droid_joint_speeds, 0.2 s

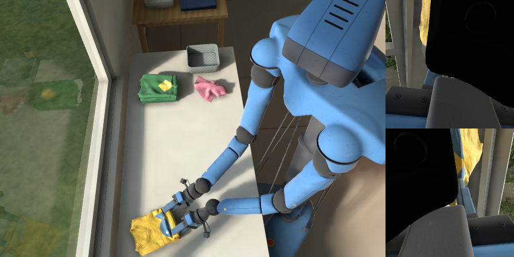R joints -22 5 72 -46 -28 -35, 616 -80 70, 86 -1 -52, 52 -1 86, 24. L joints -27 8 68 -51 -30 -29, 616 38 70, 86 -1 -51, -51 1 -86, 24. Torso joints 767. Base. Camera 673 570 1676, -18 -53 -83, -92 39 -5

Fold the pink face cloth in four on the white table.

[0.00, 0.00, 0.00, 0.00, 0.00, 0.00, 0.75, -0.01, -0.02, 0.02, 0.00, -0.01, 0.00, 0.75, 0.000, 0.000, 0.000, 0.00]
